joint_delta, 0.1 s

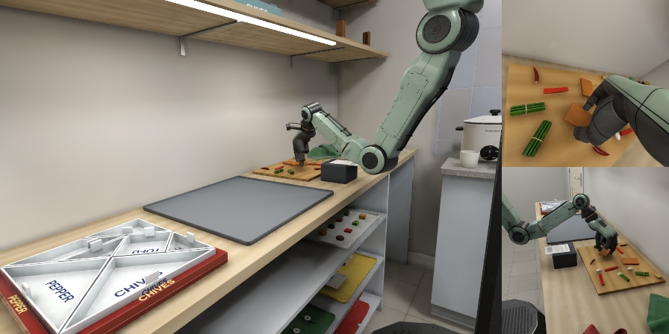R joints 15 21 103 -17 -90 24, 650 -202 54, 1 -1 -100, 71 -70 1, 26, tips 19 24 149, 20 85 150, 8 53 80, -13 50 70. Torso joints 598. Base. Camera -51 997 333, 63 -75 -21, -77 -63 -4

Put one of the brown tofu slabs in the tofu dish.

R500502502500496499485t500504499i501495499m500500500r500500500
